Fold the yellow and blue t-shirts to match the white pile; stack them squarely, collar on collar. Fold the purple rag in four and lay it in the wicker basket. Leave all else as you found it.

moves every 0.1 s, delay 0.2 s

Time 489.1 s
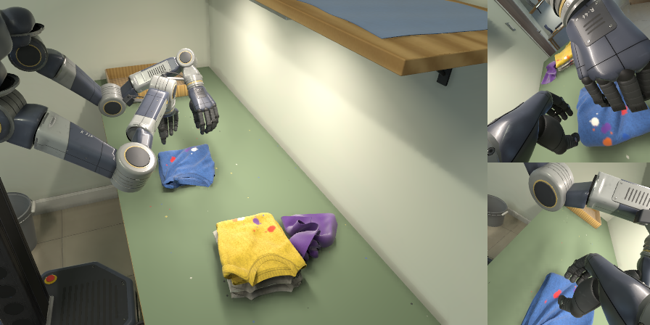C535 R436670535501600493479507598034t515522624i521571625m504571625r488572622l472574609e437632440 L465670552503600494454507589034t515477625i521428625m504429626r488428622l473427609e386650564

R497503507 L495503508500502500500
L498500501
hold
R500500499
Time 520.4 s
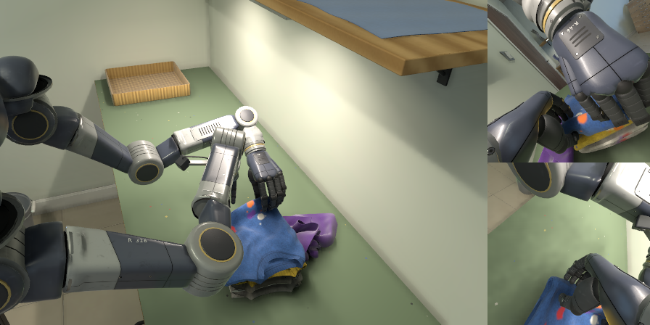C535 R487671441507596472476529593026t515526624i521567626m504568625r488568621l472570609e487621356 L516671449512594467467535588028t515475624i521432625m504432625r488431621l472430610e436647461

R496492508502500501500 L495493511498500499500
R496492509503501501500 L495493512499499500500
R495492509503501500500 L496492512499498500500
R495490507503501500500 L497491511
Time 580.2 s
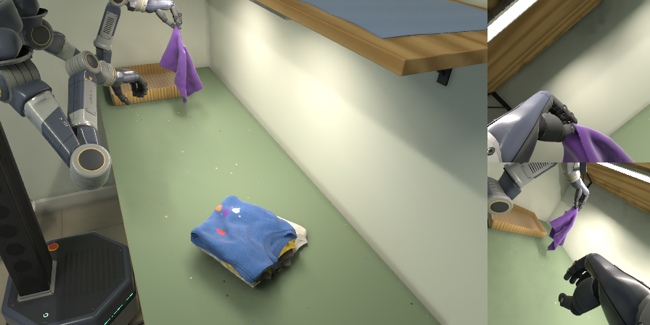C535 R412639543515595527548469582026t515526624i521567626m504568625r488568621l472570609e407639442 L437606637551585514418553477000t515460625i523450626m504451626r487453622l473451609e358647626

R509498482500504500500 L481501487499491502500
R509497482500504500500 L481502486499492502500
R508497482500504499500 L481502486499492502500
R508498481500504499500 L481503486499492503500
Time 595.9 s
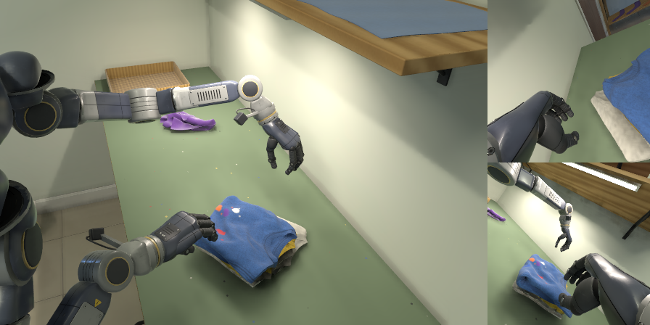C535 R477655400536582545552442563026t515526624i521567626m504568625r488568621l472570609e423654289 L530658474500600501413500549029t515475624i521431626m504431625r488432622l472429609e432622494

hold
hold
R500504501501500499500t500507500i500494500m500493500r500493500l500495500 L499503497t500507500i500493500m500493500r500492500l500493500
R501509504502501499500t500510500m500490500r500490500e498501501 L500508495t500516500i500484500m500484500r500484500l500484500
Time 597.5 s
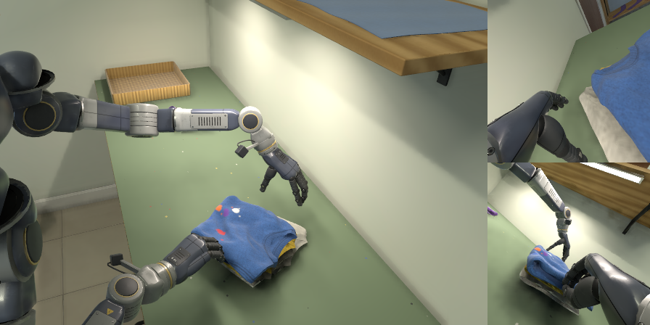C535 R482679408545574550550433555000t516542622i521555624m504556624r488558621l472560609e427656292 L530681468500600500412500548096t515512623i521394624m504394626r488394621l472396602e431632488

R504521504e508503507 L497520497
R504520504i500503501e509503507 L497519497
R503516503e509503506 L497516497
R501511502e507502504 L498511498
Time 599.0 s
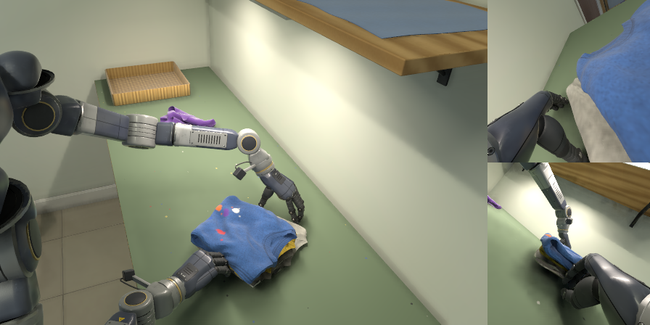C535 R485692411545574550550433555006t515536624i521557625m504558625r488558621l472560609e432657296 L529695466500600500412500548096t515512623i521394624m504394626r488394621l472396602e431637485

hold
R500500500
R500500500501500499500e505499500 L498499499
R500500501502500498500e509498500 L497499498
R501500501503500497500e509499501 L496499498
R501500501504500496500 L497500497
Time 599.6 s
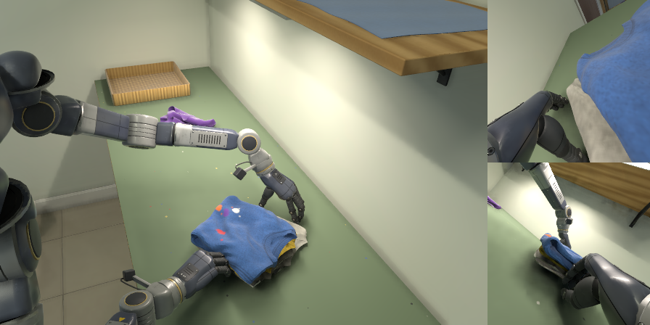C535 R485692411545573551549432554006t515536624i521557625m504557625r488558621l472560609e434657296 L529695466500600500412500548096t515512623i521394624m504394626r488394621l472396602e430638485

R501500501504500496500 L498500496t501501500
R500499502503501497500 L499499494500501500500
R499499502502502498500 L500499493500502500500
R499500502501503499500 L501499493500504500500t502500500
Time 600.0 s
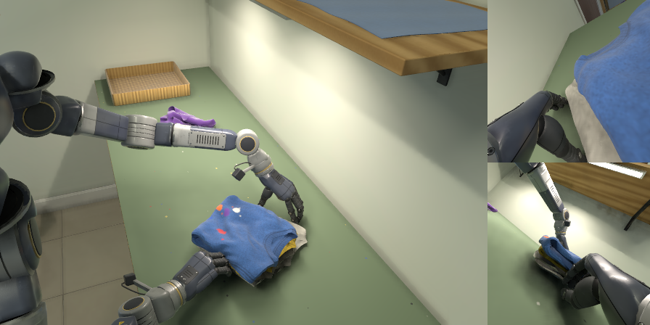C535 R486692412549568554545427551006t515536624i521557625m504557625r488558621l472560609e436657296 L529695465500600500412500548096t514512623i520394624m504394626r488394621l472396602e430638485

R499500502500503500500 L502499492500505500500t503500500
R499500502500503500500 L503499491500505500500i502500500
R498499502500503500500e499503506 L503499491500505500500
R498499502500504500500e502503505 L502499491500504500500
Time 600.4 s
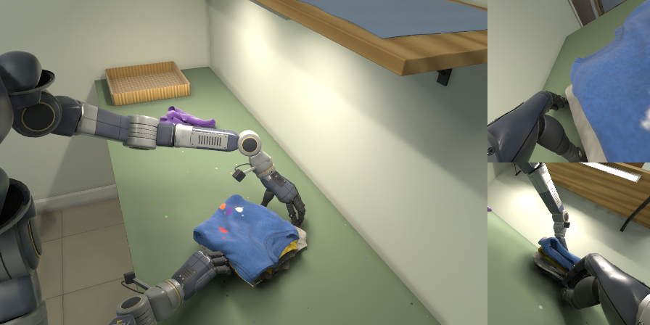C535 R486692413552567553547426548006t515536624i521557625m504557625r488558621l472560609e434659298 L530695462500600500415500553096t515513623i520394624m504394626r488394621l472396602e432637483

R498499502500503500500e503503505 L502500491500504500500
R499500502500503500500e503502505 L502500492500505500500
R499500502500504500500e503502506 L502499492500505500500
R498500501500503500500m499501501e503502505 L502499492500504500500
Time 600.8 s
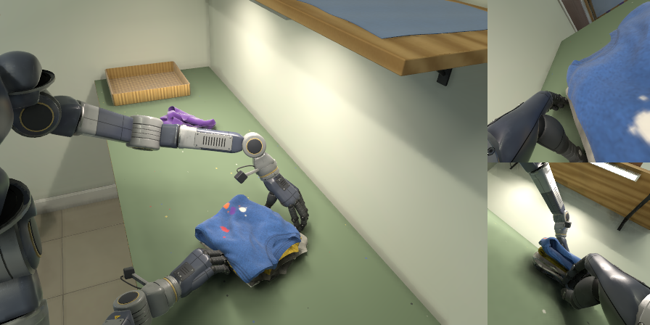C535 R486692414555567550549426545006t515536624i521557625m504557625r488558621l472560609e435660300 L531695459500600500419500559096t515513623i521395624m504394626r488394621l472396602e435636481

R498500501500503500500e503502505 L501499492500504500500
R498499501500504500500e503502506 L501499491500505500500
R499499501500504500500e503503506 L501499491500505500500t501499501
R499500501500503500500e504502505 L501499492500504500500t501499500
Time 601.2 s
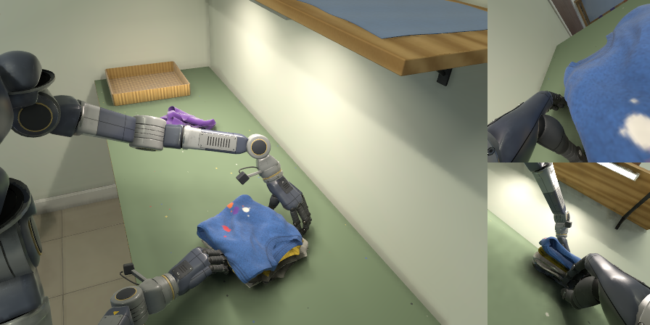C535 R485692415557567547552426542006t515536624i521557625m503557625r488558621l472560609e437660303 L532695455500600500423500564096t515513623i521394624m504394626r488394621l472396602e438635479

R499500501500502500500m500502500e504501504 L500499494500503500500
Re503500503
Rm501502501 L499499498500501500500
Rm501502501
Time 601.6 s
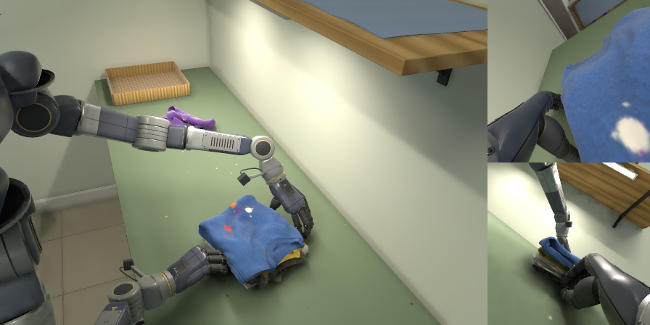C535 R485692415559567545553426540006t515536624i521557625m503557625r488558621l472560609e438661304 L533695452500600500427500568096t515512623i521394624m504394626r488394621l472396602e440634477

Li500500499
hold
hold
Lt501500500i500504501
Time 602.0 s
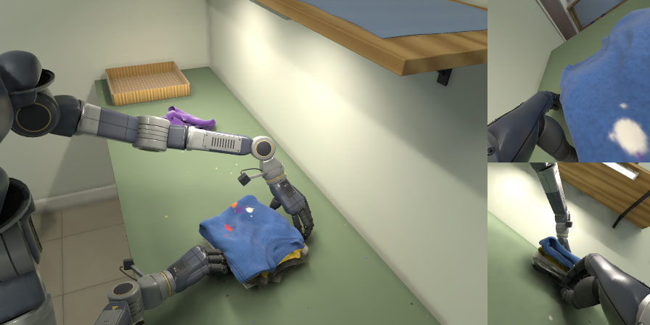C535 R485692415559567545553426540006t515536624i521557625m504558625r488558621l472560609e438661304 L533695452500600500428500569096t515512623i521395624m504394626r488394621l472396602e440634477

Li500506503
Li500508503
Rm499501500
hold
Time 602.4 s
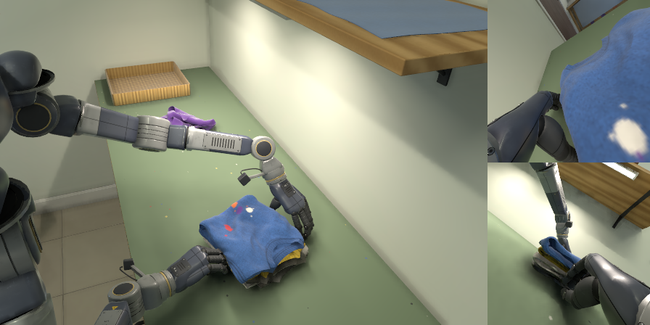C535 R485692415559567545553426540006t515536624i521557625m504558625r488558621l472560609e438661304 L533695452500600500428500569096t515512623i521399626m504394626r488394621l472396602e440634477

Lt501499500
Lt501498500
hold
Lt502498501
Rm500500501 Lt502498501i501500500
Lt501497501
Lt501497500
Rm501501500 Lt501499500
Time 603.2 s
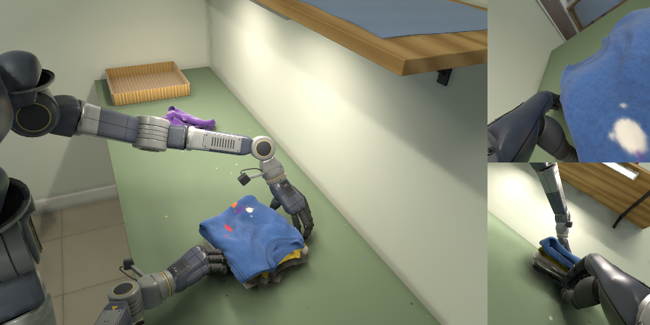C535 R485692415559567545553426540006t515536624i521557625m504557626r488558621l472560609e438661304 L533695452500600500428500569096t516509623i521402626m504394626r488394621l472396602e440634477

Li499500500
Lt501499500
hold
Li501495499
Lt502499500i501493498
Rm499500500 L499499500i501494498
Li500496499
hold
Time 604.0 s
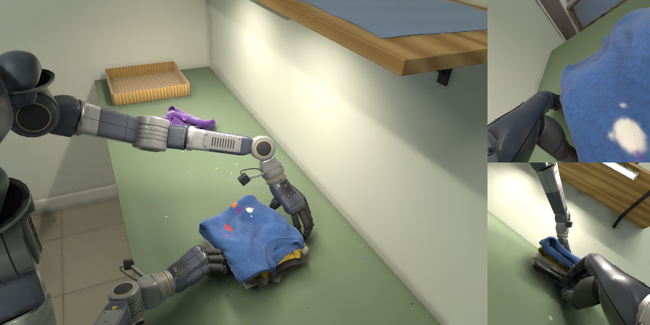C535 R485692415559567545553426540006t515536624i521557625m505558625r488558621l472560609e438661304 L533695452500600500428500569096t516508623i521397625m504394626r488394621l472396602e440634477

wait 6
Rm501500500
hold
hold
hold
hold
Rm499500500
hold
hold
hold
hold
hold
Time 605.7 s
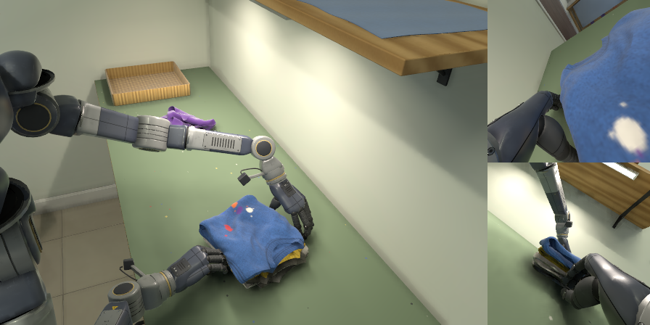C535 R485692415559567545553426540006t515536624i521557625m504557625r488558621l472560609e438661304 L533695452500600500428500569096t516508623i521394624m504394626r488394621l472396602e440634477

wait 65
R498499500500501500500e503501502 L499499497500501500500
R497499500500502500500e505501503 L500499495500502500500
R497500500500503500500e504501504 L500499493500503500500
R497500500500503500500e503502506 L500499491500504499500
R497500500500504500500e502502506 L501499490500505499500
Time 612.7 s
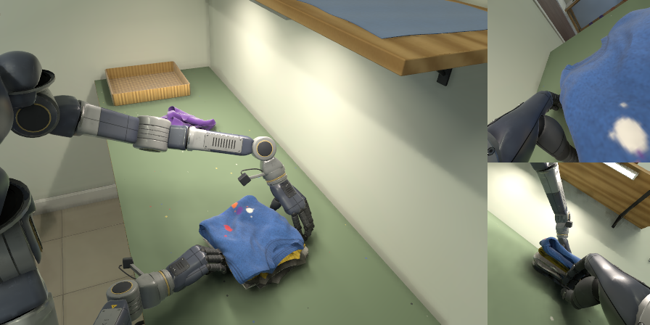C535 R484692415560567543555426539006t515536624i521557625m504557625r488558621l472560609e440661305 L533695451500600500430500571096t516508623i521394624m504394626r488394621l472396602e441634476

R497499500500504500500e502503507 L500499491500505500500
R497499500500504500500e502503507 L500499491500505500500i501500500
R496500501500504500500m501501500e501503507 L500500490500505500500
R496500501500503500500e501502507 L499499490500505500500
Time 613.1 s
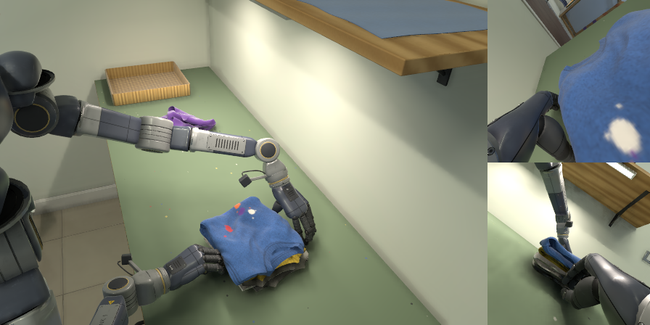C535 R483692415563567540557426536006t515536624i521557625m504557625r488558621l472560609e441662308 L534695447500600500436500576096t516508623i520394624m504394626r488394621l472396602e443633473

R496499501500503500500e501502507 L499499490500505500500
R497499500500504499500m500501501e501503507 L499499491500505500500
R496500500500504499500e501503507 L499499491500505500500
R496500500500504500500e500503507 L499499491500505500500
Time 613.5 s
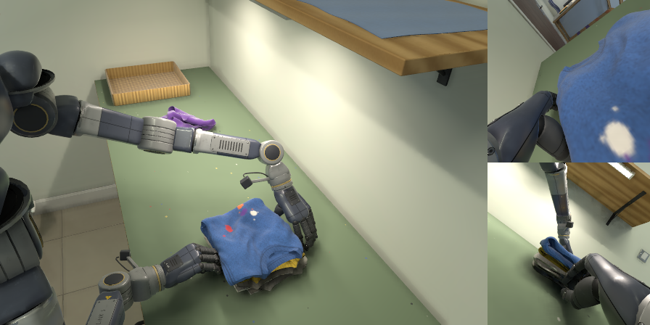C535 R482692415565567536558426532006t515536624i521557625m505557625r488558621l472560609e442663311 L534695443500600500442500581096t516508623i521394624m504394626r488394621l472396602e446632470

R496500501500504500500m500501501e500503507 L499499490500505500500
R496500501500503500500m499501501e500503507 L498499491500505500500i501500500
R496499501500503500500e499503507 L498499491500505500500
R496499501500504500500e499503508 L498499491500505500500
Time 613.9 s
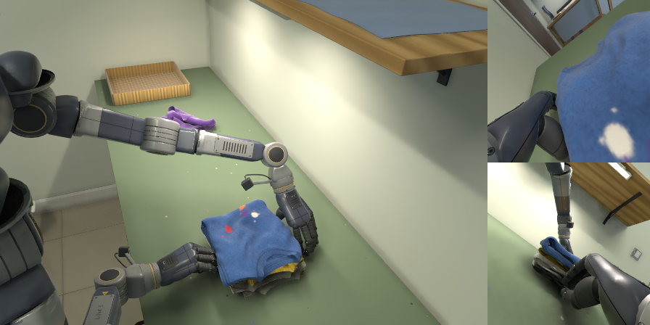C535 R481692416567567533560426529006t515536624i521557625m504557626r488558621l472560609e442664314 L535695439500600500448500586096t516508623i521394624m504394626r488394621l472396602e448631467

R496500501500504500500e499503508 L498499490500505500500
R496500501500504500500m500501500e498503508 L497499490500505500500
R496500501500504500500e498503507 L497499491500505500500
R495499501500503500500e497503507 L497499491500505500500i501499499
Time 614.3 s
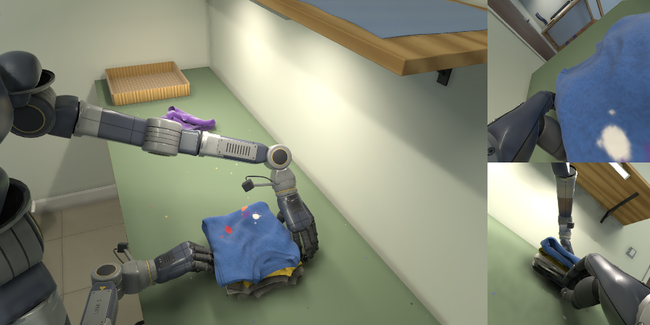C535 R479692416569567528562426525006t515536624i521557625m504557626r488558621l472560609e441666318 L534695435500600500455500589096t516508623i521395624m504394626r488394621l472396602e450629464

R496499501500503500500e497503507 L497499491500505500500
R496500501500504500500e497503508 L497499491500505500500
R496500501500504500500e496503508 L497499491501505500500i501501501
R496499501500503500500m501501500 L497499493501504500500i501503501
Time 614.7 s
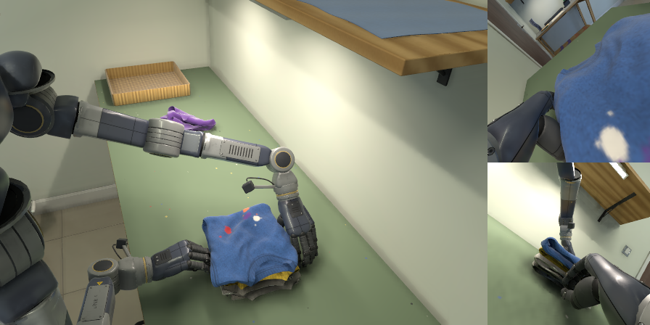C535 R478692416570567525563426522006t515536624i521557625m504558626r488558621l472560609e440667321 L534695431500600500462500593096t517508623i521394624m504394626r488394621l472396602e452628460

L497499495500503500500i501505502
R498500500m500500499 Li501505501
Li501505501
Lt500500501
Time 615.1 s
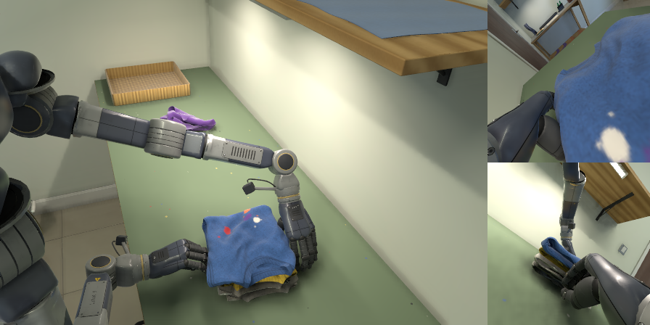C535 R477692417571567523564426520006t515536624i521557625m504558625r488558621l472560609e439668323 L533695429500600500467500594096t517508623i521398625m504394626r488394621l472396602e453627458

Lt498502501i500505502
Rm500500501 Lt498503500i500507502
Lt498503500i500506502
Li500503500
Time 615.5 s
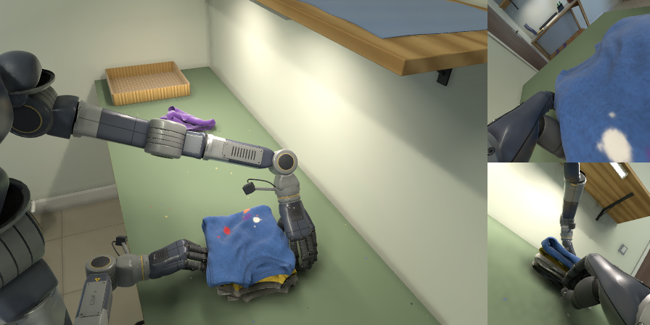C535 R477692417571567523564426520006t515536624i521557625m504558625r488558621l472560609e439668323 L533695429500600500466500594096t516510623i521402626m504394626r488394621l472396602e453627458

hold
Li500500499
Li500499500
L498499499
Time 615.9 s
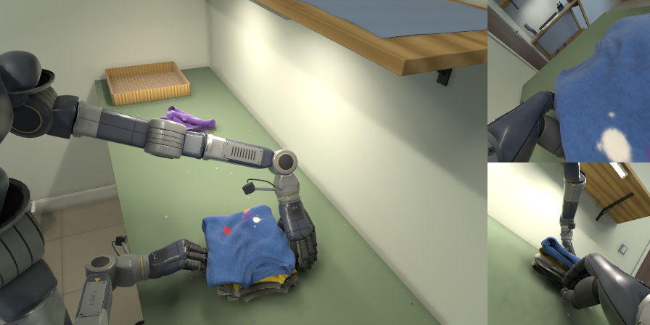C535 R477692417571567523564426520006t515536624i521557625m504557625r488558621l472560609e439668323 L533695429500600500466500594096t515512623i521403626m504394626r488394621l472396602e453627458

hold
Li500502501
Li501501500
Li501500500
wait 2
Rm500500499 Li500499500
hold
Li500498500
Rm500500501 Li501498499
Rm500500501 Li501498499
Li501498499
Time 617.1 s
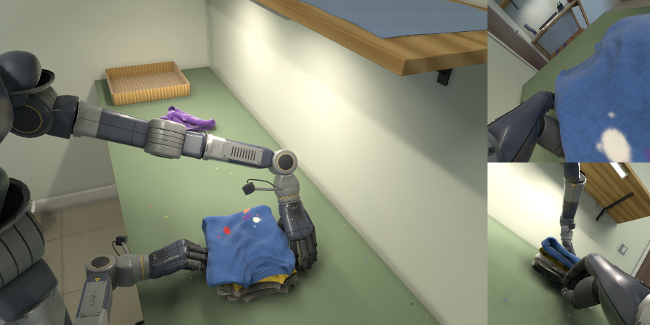C535 R477692417571567523564426520006t515536624i521557625m504557625r488558621l472560609e439668323 L533695429500600500466500594096t515512623i520402627m504394626r488394621l472396602e453627458

Li501495498
R500499500 L499499501500499500500i501492498
L499499502500498500500i501491497
R501500500 L501498503500496499500i501491497
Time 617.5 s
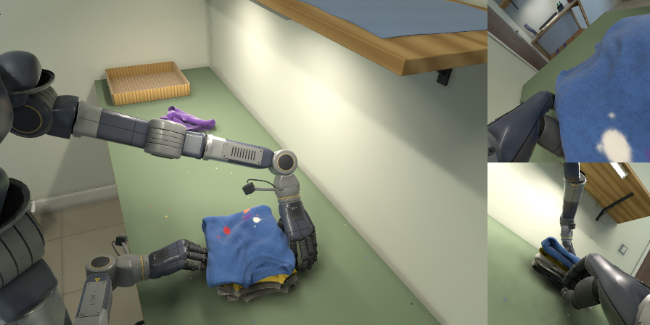C535 R477692417571567523564426520006t515536624i521557625m504557625r488558621l472560609e439668323 L533695429500600500466500594096t515512623i521403627m504394626r488394621l472396602e453627458

R502500501m500501500 L502499504500495499500i500495499
R503500501 L502499506500494500500
R503500501 L503498506500494500500
R503500501m500502501 L503498506500494500500
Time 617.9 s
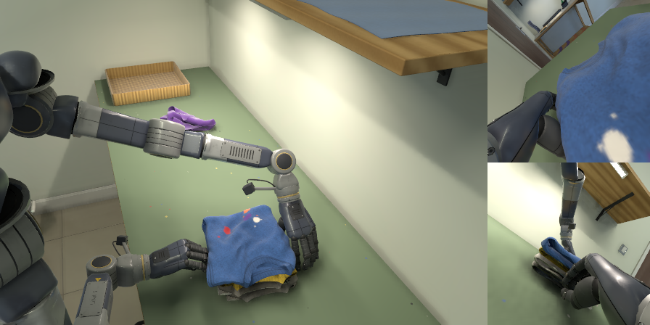C535 R478692417571567523564426520005t515536624i521557625m504556625r488558621l472560609e439668323 L534695430500600500460500592096t515512623i522395624m504394626r488394621l472396602e452628460

R502499500 L502498506500493500500
R502499500m500503501 L502498507500493500500
R502500501 L502498507500494499500
R502500501 L502498507500494499500
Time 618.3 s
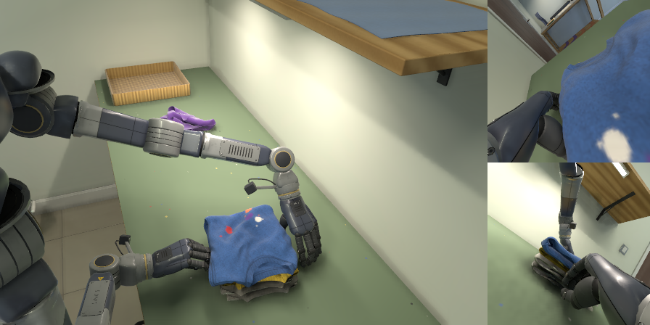C535 R479692417571567523564426520006t515536624i521557625m504557625r488558621l472560609e438668323 L536694433500600500451500587096t515512623i521394624m504394626r488394621l472396602e451629462

Rm500502501 L501498507500494500500
R501499500 L501497506500494500500
R502500500 L501496506500494500500
L501496507500494500500
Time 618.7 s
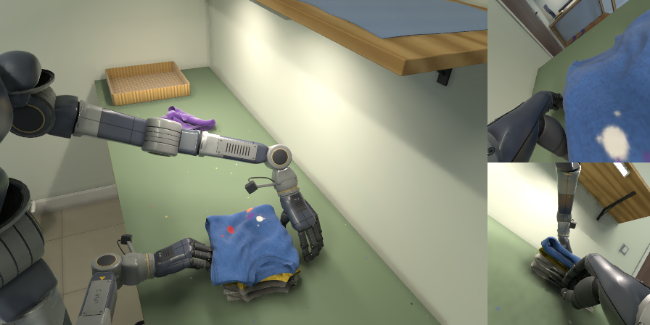C535 R480692418571567523564426520006t515536624i521557625m504558625r488558621l472560609e438668323 L538694436500600500443500582096t515512623i521394624m504394626r488394621l472396602e449630465

R500500500m500501501 L500496505500496500500
R500499500 L500497503500497500500
hold
hold
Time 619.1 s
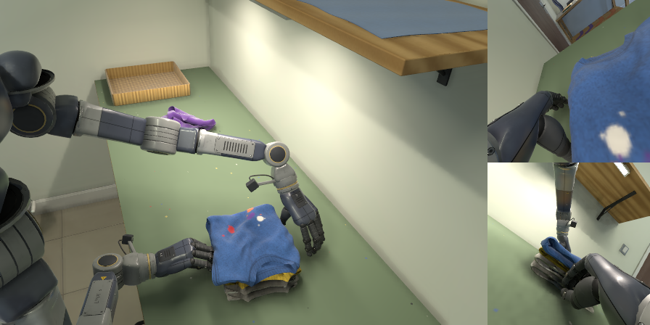C535 R481692418571567523564426520006t515536624i521557625m504558626r488558621l472560609e438668323 L538692439500600500437500578096t515512623i521394624m504394626r488394621l472396602e448630467

hold
hold
hold
hold
Rm500501500
hold
hold
hold
Rm499501500
hold
hold
hold
hold
Rm501500501
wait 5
Rm500501500
hold
Rm500501499
hold
hold
Rm500500501
hold
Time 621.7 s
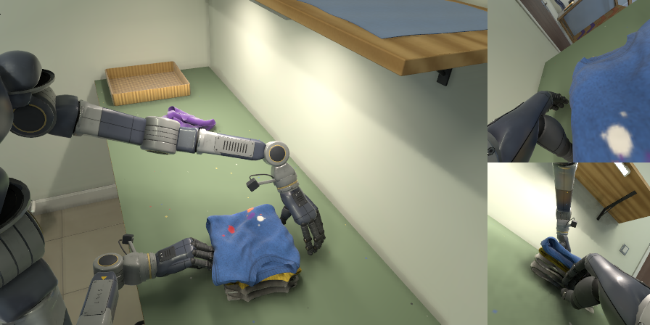C535 R481692418571567523564426520006t515536624i521557625m504557625r488558621l472560609e438668323 L538692439500600500436500577096t515512623i521394624m504394626r488394621l472396602e448630467

hold
hold
hold
hold
hold
hold
Rm499500499
hold
hold
hold
Rm501500501
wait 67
R495498498500499501500t500494500i500506500m500507500r500506500l500507500 L501496504500497500500t500490501i500512501m500507499r500507500l500505503
R491497495499498502500t500485500i500515500m500514500r500510500l500515500 L504493508500493500500t500484501i500517501m500512499r500513500l500509505
R488495492499496502500t500484500i500516500m500514500r500515500l500514500 L506488511500489500500i500515501m500511500r500512500l500509505
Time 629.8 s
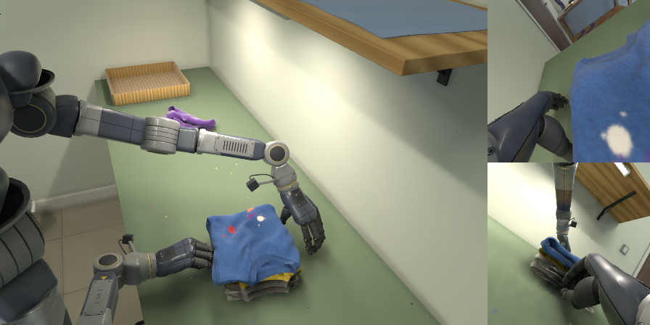C535 R480692418570567523564426520006t515536624i521557626m504557626r488558621l472560609e439668323 L539692439500600500436500577096t515512623i521394624m504394626r488394621l472396602e448630468

R487492491499494503500m500511500l501510500 L507485513500487500500t500489500i500514500m500513500r500512500l500509504
R490489492498492504500r500507500 L505482514500486499500t500487500i500514500m500513500r500512500l500511503e495494515
R493487493498491504500l500502500 L502480513500485498500t500486500i500513500m500512500r500512500l500512501
R496484493497490504500 L500478512500485498500t500488500i500506500m500512500r500512500l500512500
